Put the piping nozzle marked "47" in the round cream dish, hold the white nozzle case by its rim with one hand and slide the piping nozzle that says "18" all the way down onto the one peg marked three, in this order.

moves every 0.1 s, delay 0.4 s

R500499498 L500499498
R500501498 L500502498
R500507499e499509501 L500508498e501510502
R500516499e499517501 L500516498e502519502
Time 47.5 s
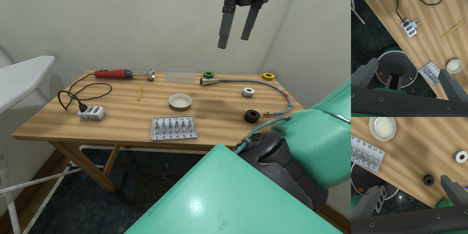C544 R542528352500600499575500566110e619500307 L426500339500600499575500566110e422486255

R500523499e500523502 L500523498e500524501
R500525499e501524502 L500525498e497522500
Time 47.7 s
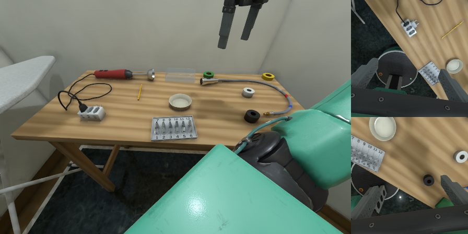C544 R542528352500600499575501566110e619500307 L426500339500600499575500566110e422486256

R500523498e501523502 L500524498e498522500
R500521498e500522501 L500521498e500522501
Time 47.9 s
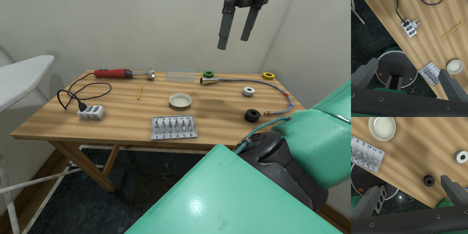C544 R542528352500600499575501566110e619499308 L426500339500600499575500566110e421485255

R500519498e499521501 L500519498e501522502
R500519499e499520501 L500519498e502522503
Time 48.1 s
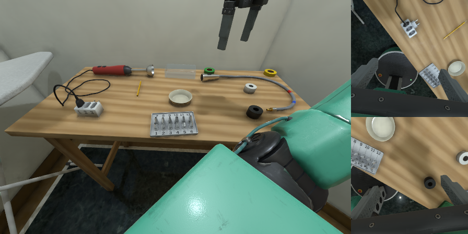C544 R542529352500600499575501566110e619499308 L426501339500600499575500566110e421485255

R500518499e499520501 L500518498e503523503
R500514499e498518500 L500514498e507524505
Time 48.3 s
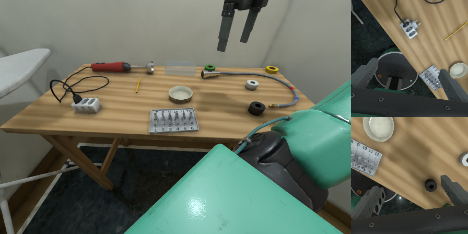C544 R542529352500600499575501566110e619500308 L426501339500600499575500566110e420485255

R500506498e498510500 L500507499e506516505
Le503506504
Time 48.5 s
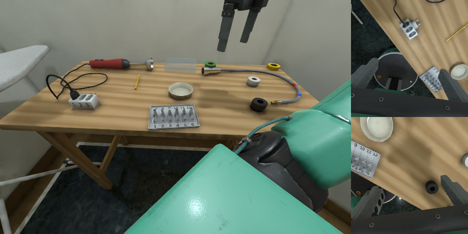C544 R542529352500600499575501566110e619500308 L426501339500600499575500566110e420484255

hold
hold
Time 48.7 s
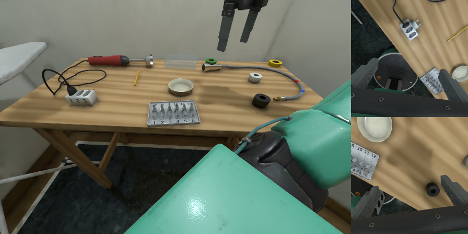C544 R542529352500600499575501566110e619500308 L426501339500600499575500566110e420484255

hold
R492502494500503500460
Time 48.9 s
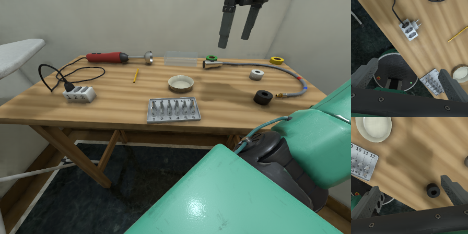C544 R542527352500600499575501566110e619500307 L426499339500600499575500566110e422486256

R482505488500507500460 L500499498
R470508481501511500460
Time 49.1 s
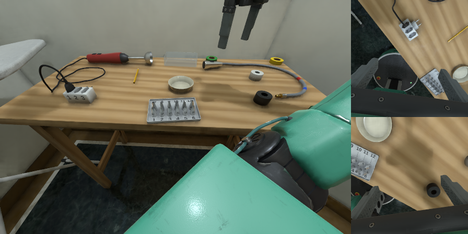C544 R542528352500600499575501566110e619500308 L426500339500600499575500566110e422486256

R461512475501515500460e481479499
R456514472500517500460e480485512
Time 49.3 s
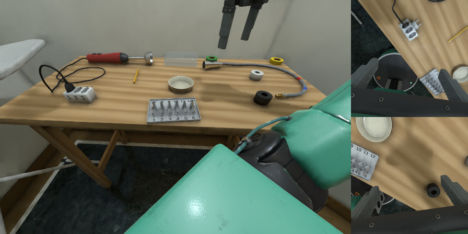C544 R542528352500600499575501566110e619500308 L426500339500600499575500566110e422486256

R454515471500518501469e478490523
R454515470500518502500e475491526
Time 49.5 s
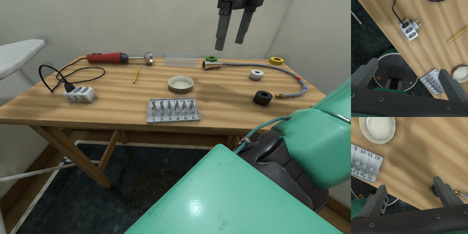C544 R537529349500600499579500561074e617498307 L426500339500600499575500566110e422486256

R454515470500518501500e471489525
R454515470500518501500e466487525
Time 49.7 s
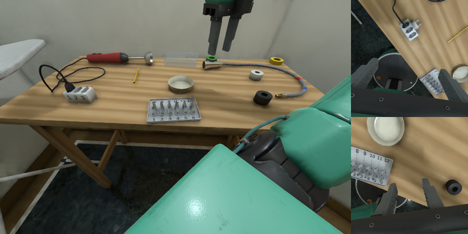C544 R529532344501600500586499551035e613492306 L426499339500600499575500566110e422486256

R455516471500518501500e463487525
R462521475500515502500e467493525
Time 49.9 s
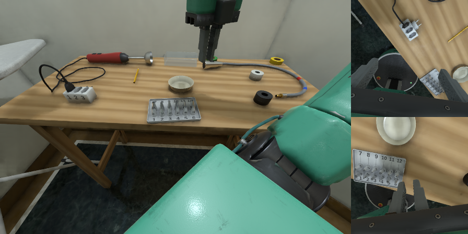C544 R519535338501600500592499540014e608490310 L426500339500600499575500566110e422486256

R471527481500511502500e473501526
R484527489e483509527
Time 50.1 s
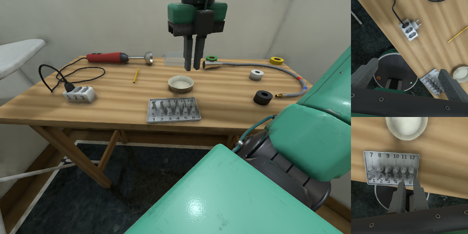C544 R510539332501600500596499527014e602487315 L426499339500600499575500566110e422486256

R495522496499502501500e492514525
R500512499e498511516
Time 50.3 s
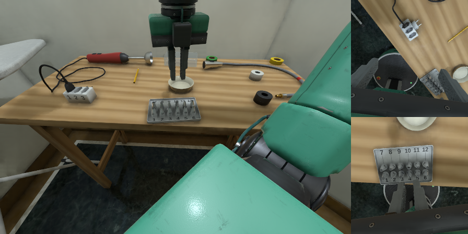C544 R501543327501600501599499515014e594484320 L426500339500600499575500566110e422486256

R500504499e499505507
Re499501502
